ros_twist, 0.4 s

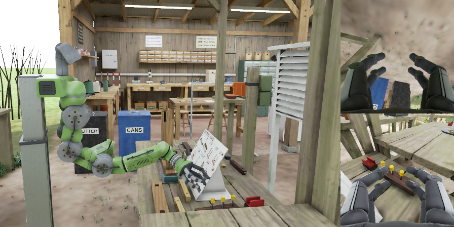R 589 -495 839, 44 -81 -39, -88 -48 3, 39, tips 19 -27 147, 18 28 147, -18 27 147, -18 -27 147. L 358 487 548, 12 33 -94, -99 6 -11, 52, tips 19 34 146, 18 -34 146, -18 -34 146, -18 34 146. Base. Camera 1 -1515 1364, 38 91 -18, 92 -38 1

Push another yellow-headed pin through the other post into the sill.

right_twist: {linear: {x: 0.039, y: -0.161, z: 0.014}, angular: {x: -0.13, y: -0.12, z: -0.20}}
right_gripper: {position: 0.039}
right_thumb: {thumb_x: 0.000, thumb_y: 0.000, thumb_z: 0.000}
right_index: {index_x: 0.000, index_y: 0.000, index_z: 0.000}
right_middle: {middle_x: 0.000, middle_y: 0.000, middle_z: 0.000}
right_ring: {ring_x: 0.000, ring_y: 0.000, ring_z: 0.000}
left_twist: {linear: {x: 0.000, y: -0.001, z: 0.001}, angular: {x: 0.00, y: 0.00, z: 0.00}}
left_gripper: {position: 0.053}
left_thumb: {thumb_x: 0.000, thumb_y: 0.000, thumb_z: 0.000}
left_index: {index_x: 0.000, index_y: 0.000, index_z: 0.000}
left_middle: {middle_x: 0.000, middle_y: 0.000, middle_z: 0.000}
left_ring: {ring_x: 0.000, ring_y: 0.000, ring_z: 0.000}
cmd_vel: {linear: {x: 0.000, y: 0.000}, angular: {z: 0.000}}
